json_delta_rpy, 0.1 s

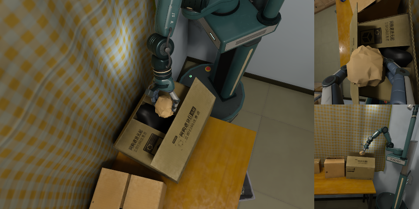R 459 324 348, 19 46 -87, 62 -74 -26, 51, tips 0 -35 122, 10 31 123, -10 31 123. Camera 534 628 1076, -6 -40 -91, -92 38 -11

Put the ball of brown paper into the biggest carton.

{"arm": {"position": {"x": 3.9, "y": -2.2, "z": -13.2}, "rotation": {"roll": -0.6, "pitch": 0.9, "yaw": 0.0}, "grip": 0.46}}
